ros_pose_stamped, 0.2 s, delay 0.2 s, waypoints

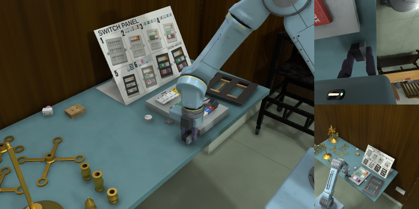R 465 148 854, -8 0 -100, -99 -8 8, 28. Camera 52 750 1475, 57 -60 -57, -73 -69 0
pose: {position: {x: 0.4655, y: 0.1476, z: 0.8538}, orientation: {x: 0.733, y: -0.679, z: -0.027, w: 0.027}}
gripper: {position: 0.0284}

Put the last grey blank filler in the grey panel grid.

pose: {position: {x: 0.4707, y: 0.1543, z: 0.8643}, orientation: {x: 0.656, y: -0.754, z: -0.029, w: 0.023}}
gripper: {position: 0.0176}
